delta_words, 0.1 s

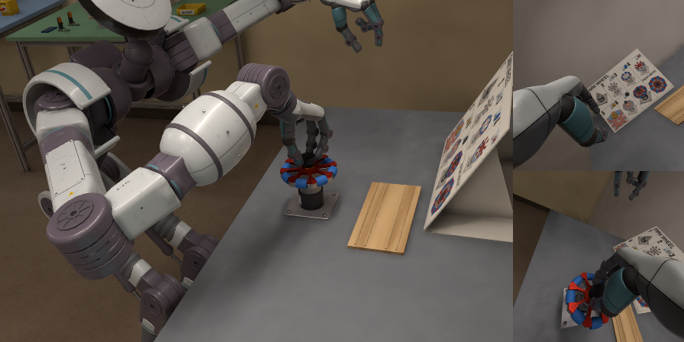R 30 673 1200, 1 100 0, 76 0 65, 28, tips 21 33 152, 34 79 154, 8 82 154. L 216 513 1457, 31 94 -11, -82 32 48, 22, tips 21 -29 153, 22 -87 155, 9 -55 92. Camera 815, -6 50 86, 99 13 0

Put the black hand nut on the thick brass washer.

R down 4 tipaway 0 close 15t501510498i499495498m500493497 L right 0 open 1t500500500i500501499m500500500
